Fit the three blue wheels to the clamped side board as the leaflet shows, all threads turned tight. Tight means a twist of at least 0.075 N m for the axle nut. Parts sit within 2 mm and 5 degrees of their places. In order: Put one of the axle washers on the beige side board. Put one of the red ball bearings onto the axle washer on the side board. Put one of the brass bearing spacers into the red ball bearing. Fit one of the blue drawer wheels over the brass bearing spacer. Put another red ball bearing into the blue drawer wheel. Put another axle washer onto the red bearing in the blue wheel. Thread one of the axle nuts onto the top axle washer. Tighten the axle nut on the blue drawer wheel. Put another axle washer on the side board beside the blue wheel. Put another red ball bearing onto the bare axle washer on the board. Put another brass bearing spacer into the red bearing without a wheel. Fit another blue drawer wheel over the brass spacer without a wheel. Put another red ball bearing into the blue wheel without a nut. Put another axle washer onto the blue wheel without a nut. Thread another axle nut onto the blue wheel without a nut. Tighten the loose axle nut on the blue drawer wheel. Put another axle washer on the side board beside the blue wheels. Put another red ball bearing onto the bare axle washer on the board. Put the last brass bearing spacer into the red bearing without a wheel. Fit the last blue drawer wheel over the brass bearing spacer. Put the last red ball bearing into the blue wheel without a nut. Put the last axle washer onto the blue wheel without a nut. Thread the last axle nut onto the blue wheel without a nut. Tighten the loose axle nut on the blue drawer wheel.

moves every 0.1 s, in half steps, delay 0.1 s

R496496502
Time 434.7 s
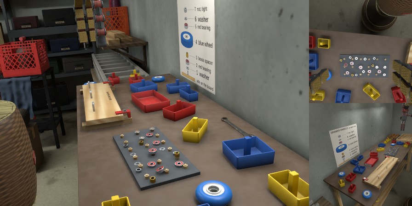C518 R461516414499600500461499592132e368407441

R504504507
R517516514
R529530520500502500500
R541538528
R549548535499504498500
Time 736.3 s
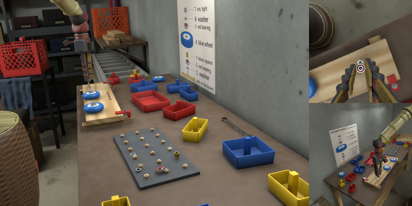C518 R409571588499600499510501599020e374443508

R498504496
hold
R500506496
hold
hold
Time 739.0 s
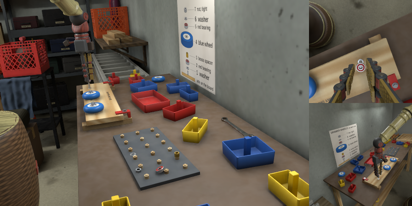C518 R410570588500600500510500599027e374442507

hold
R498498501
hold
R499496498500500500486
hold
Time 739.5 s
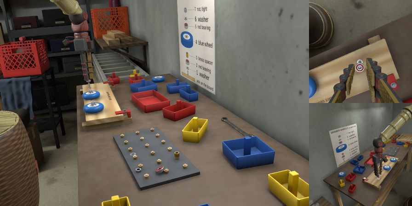C518 R409570588500600499510501599027e374442507

hold
hold
hold
hold
hold
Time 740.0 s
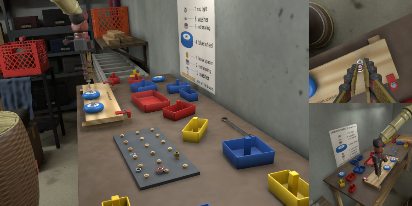C518 R409570588500600499510501599013e374442507

hold
hold
R500496496
R501496493
hold
hold
R498496496
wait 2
R498502496
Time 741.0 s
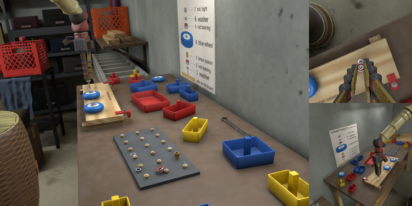C518 R410570587500600499510501599013e374442507

R498512496
R499520498
R499524498
R499534498
R498540496
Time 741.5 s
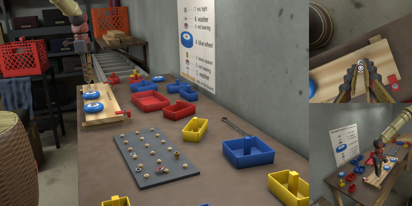C518 R409572587500600500510500599013e375443508

R500542496
R500542496
R500540496
R497536495
R497530495
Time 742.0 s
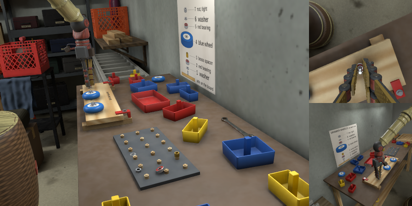C518 R410579588500600500510500599013e376446511

hold
hold
hold
R497520495
R497502495
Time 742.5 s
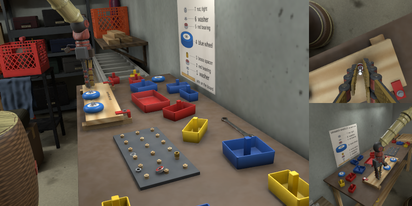C518 R410579588500600499510501599013e376447512

R499478494500500500505
R502444487
R508414477
R522422449
R540448423
